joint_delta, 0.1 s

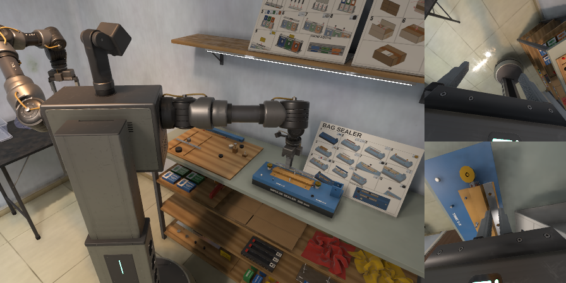R joints 75 103 -96 89 -69 4 25, 217 -727 97, 1 0 -100, 78 -62 0, 15. L joints 136 37 -135 93 -75 34 136, 534 380 359, 0 0 -100, 0 -100 0, 110. Torso joints 806. Base. Camera -819 -331 864, 86 -2 -52, -3 -100 -1

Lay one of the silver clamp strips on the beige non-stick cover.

R498499495495507500497495 B500500500
